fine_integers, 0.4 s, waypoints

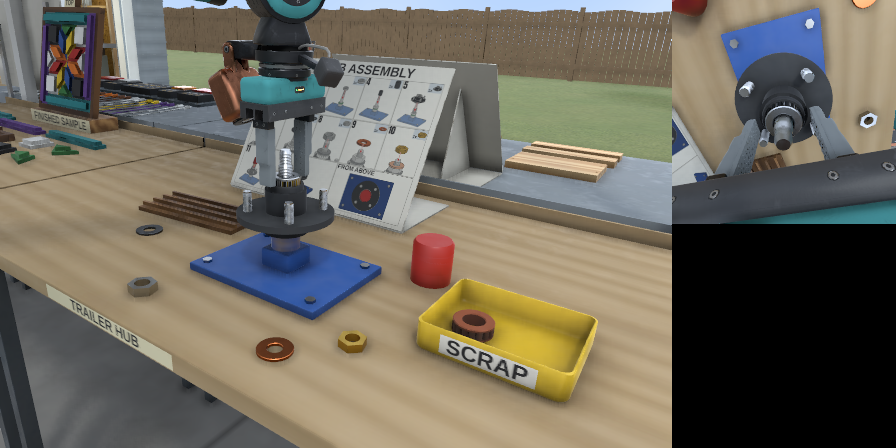R 545 -257 147, 0 0 -100, -100 -7 0, 57. Base. Camera 77 -719 325, 73 58 -36, 63 -77 3
54454,-25727,14716,-22940,21424,11,5741,0,0,0

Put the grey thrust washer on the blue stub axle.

54394,-25106,19979,-22949,21429,30,5741,-2,5,0
